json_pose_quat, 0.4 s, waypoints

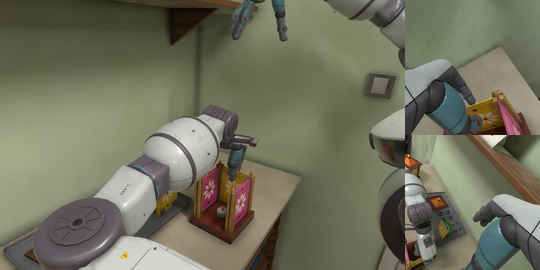R 598 -418 1398, 0 0 -100, 82 57 0, 119, tips 21 -14 152, 30 130 154, 6 130 155. L 600 -332 964, 2 -8 -100, -14 99 -8, 12, tips 22 -34 153, 23 -81 155, 9 -53 91. Base. Camera 283 417 1411, 48 -80 -37, -85 -53 4
{"right": {"position": [0.598, -0.418, 1.398], "rotation": [0.002, -0.465, -0.885, 0.000], "gripper": 0.119, "thumb": [0.021, -0.014, 0.152], "index": [0.030, 0.130, 0.154], "middle": [0.006, 0.130, 0.155]}, "left": {"position": [0.600, -0.332, 0.964], "rotation": [0.005, -0.070, 0.997, -0.040], "gripper": 0.012, "thumb": [0.022, -0.034, 0.153], "index": [0.023, -0.081, 0.155], "middle": [0.009, -0.053, 0.091]}, "base": [0.000, 0.000, 0.000]}

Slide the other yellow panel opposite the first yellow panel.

{"right": {"position": [0.598, -0.417, 1.398]}, "left": {"position": [0.605, -0.329, 1.017], "rotation": [0.001, -0.074, 0.996, -0.041], "gripper": 0.011, "thumb": [0.022, -0.036, 0.153], "index": [0.023, -0.080, 0.155], "middle": [0.009, -0.054, 0.092]}}
